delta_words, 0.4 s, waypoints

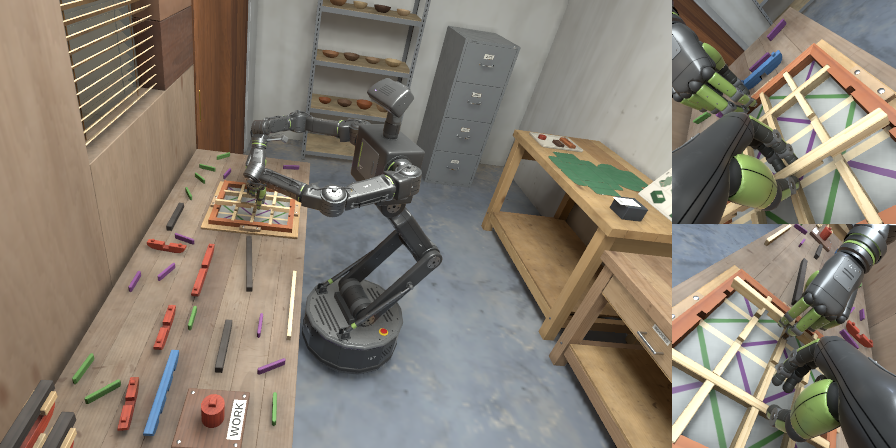R -197 890 1617, 0 100 0, 1 0 -100, 21, tips 15 29 124, 24 64 125, 7 65 125, -10 40 66, -21 39 60. L -173 914 1472, -2 100 1, 2 1 -100, 8, tips 15 -35 125, 25 -58 126, 6 -58 125, -10 -43 56, -22 -42 51. Base. Camera 984, 8 54 83, 99 -14 0

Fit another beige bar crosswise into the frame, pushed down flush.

R right 0 tipaway 0 open 1t500499501i500500500m500500500r500500500l499500500 L right 6 down 16 away 1 ccw 1 close 8t502490497i498505498m500505498r500500500l500500500 B500500500
